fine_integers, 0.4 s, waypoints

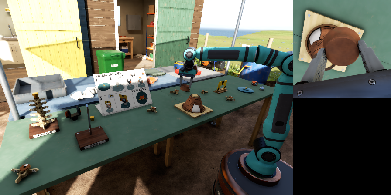R 617 230 207, 0 2 -100, 94 34 1, 56. Base. Camera 52 1205 599, 64 -65 -41, -71 -71 3
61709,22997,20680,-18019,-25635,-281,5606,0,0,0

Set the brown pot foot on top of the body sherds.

57533,16151,17909,-21995,-22319,-121,4161,14,7,1
